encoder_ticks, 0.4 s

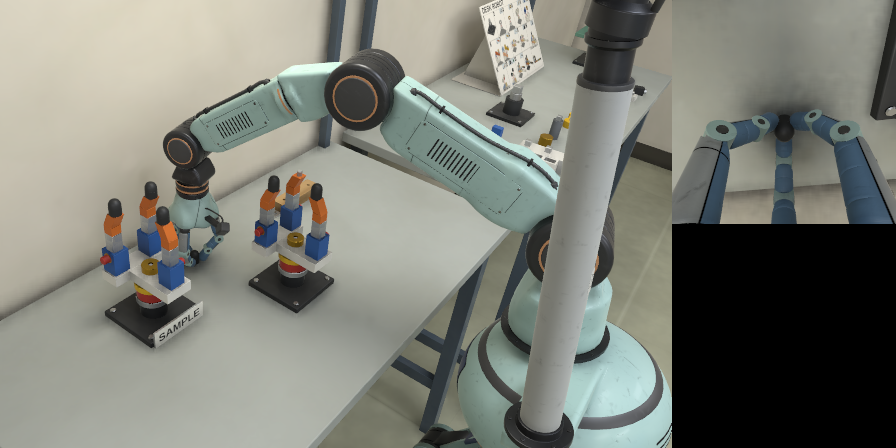R joints -14 53 65 -3 54 -37, 597 154 817, 0 0 -100, 61 79 0, 14, tips 0 -15 146, 13 8 146, -13 7 146. Torso joints 253. Base. Camera -138 848 1609, 43 -70 -57, -81 -58 11
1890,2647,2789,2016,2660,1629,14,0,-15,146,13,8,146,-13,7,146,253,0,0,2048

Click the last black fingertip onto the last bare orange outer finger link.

1889,2646,2788,2016,2661,1630,0,0,2,137,-7,-4,132,7,-4,132,253,0,0,2048
